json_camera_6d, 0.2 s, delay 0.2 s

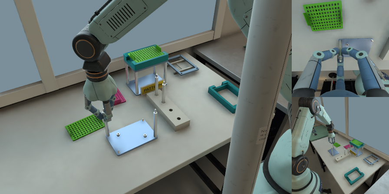R -127 58 774, 2 77 64, 100 0 -3, 7, tips 0 -12 146, 10 5 146, -10 6 145. Base. Camera 634, -2 -77 -64
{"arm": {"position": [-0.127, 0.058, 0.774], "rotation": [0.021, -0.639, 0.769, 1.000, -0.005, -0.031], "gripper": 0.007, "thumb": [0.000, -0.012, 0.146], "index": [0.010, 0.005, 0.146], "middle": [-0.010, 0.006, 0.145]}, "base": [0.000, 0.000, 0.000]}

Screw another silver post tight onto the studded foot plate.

{"arm": {"position": [-0.126, 0.056, 0.773], "rotation": [-0.050, -0.637, 0.769, 0.999, -0.049, 0.024], "gripper": 0.009, "thumb": [0.000, -0.014, 0.146], "index": [0.012, 0.006, 0.146], "middle": [-0.012, 0.007, 0.145]}, "base": [0.000, 0.000, 0.000]}
